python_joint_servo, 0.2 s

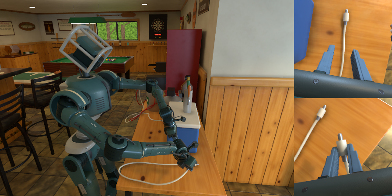R joints 70 24 -87 59 89 -49 -23, 631 -101 907, 29 40 -87, 80 -59 0, 17. L joints 85 16 -102 83 65 -70 76, 557 39 961, 36 2 -93, 4 -100 0, 33. Torso joints 484. Base. Camera 578 -902 1605, -20 91 -36, 98 21 -1
right.servo_j([1.227, 0.426, -1.515, 1.034, 1.548, -0.851, -0.405])
right.gripper.move(0.017)
left.servo_j([1.485, 0.282, -1.787, 1.446, 1.142, -1.214, 1.327])
left.gripper.move(0.033)
torso.move(0.484)
base.move(0.000, 0.000, 0.000)

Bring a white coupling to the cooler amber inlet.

right.servo_j([1.132, 0.444, -1.465, 0.962, 1.628, -0.810, -0.658])
right.gripper.move(0.000)
left.servo_j([1.381, 0.200, -1.863, 1.310, 0.991, -1.076, 1.385])
torso.move(0.486)
